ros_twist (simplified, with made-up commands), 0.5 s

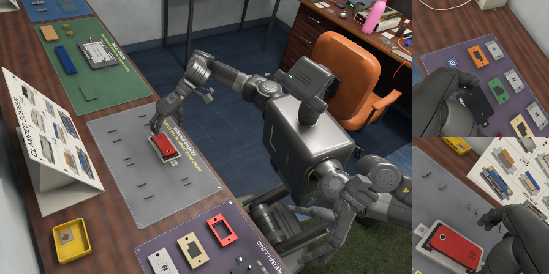R 472 -216 965, 5 2 -100, 97 23 6, 83, tips 15 -2 125, 23 96 126, 7 96 126, -10 40 66, -22 39 59. L 308 323 1105, 68 -38 -63, -11 -90 42, 96, tips 15 12 123, 21 -106 124, 4 -106 125, -13 -107 122, -28 -104 102. Base. Camera 686 521 1746, -31 -61 -73, -94 33 11

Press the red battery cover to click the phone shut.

right_twist: {linear: {x: 0.038, y: -0.072, z: 0.048}, angular: {x: 0.20, y: -0.60, z: 0.13}}
right_gripper: {position: 0.084}
right_thumb: {thumb_x: 0.000, thumb_y: 0.000, thumb_z: 0.000}
right_index: {index_x: 0.000, index_y: 0.000, index_z: 0.000}
right_middle: {middle_x: 0.000, middle_y: 0.000, middle_z: 0.000}
right_ring: {ring_x: 0.000, ring_y: 0.000, ring_z: 0.000}
right_little: {little_x: 0.000, little_y: 0.000, little_z: 0.000}
left_twist: {linear: {x: 0.000, y: 0.000, z: 0.000}, angular: {x: 0.00, y: 0.00, z: 0.00}}
left_gripper: {position: 0.096}
left_thumb: {thumb_x: 0.000, thumb_y: 0.000, thumb_z: 0.000}
left_index: {index_x: 0.000, index_y: 0.000, index_z: 0.000}
left_middle: {middle_x: 0.000, middle_y: 0.000, middle_z: 0.000}
left_ring: {ring_x: 0.000, ring_y: 0.000, ring_z: 0.000}
left_little: {little_x: 0.000, little_y: 0.000, little_z: 0.000}
cmd_vel: {linear: {x: 0.000, y: 0.000}, angular: {z: 0.000}}
